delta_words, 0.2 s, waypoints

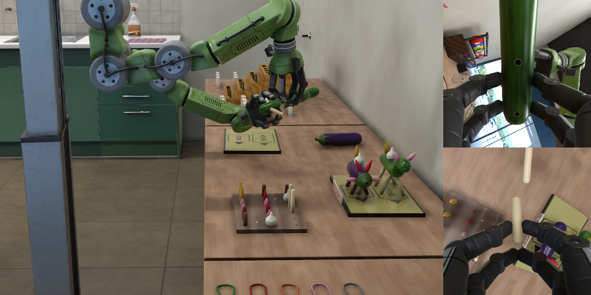R 189 357 1739, 13 96 25, 83 -24 50, 6, tips 18 -10 146, 18 11 146, -18 6 145, -18 -5 145. L 150 416 1906, 33 -36 -87, -35 -91 24, 28, tips 19 22 146, 18 -23 146, -18 -22 146, -18 22 146. Base. Camera 646, 0 27 96, 100 0 0

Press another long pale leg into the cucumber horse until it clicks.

R left 1 up 12 away 52 tipaway 7 ccw 6 tipright 3 close 6t500511495i500484492m500486493r500514493 L right 0 tipaway 0 close 15t500476489i500533486m500532486r500467483 B500500500
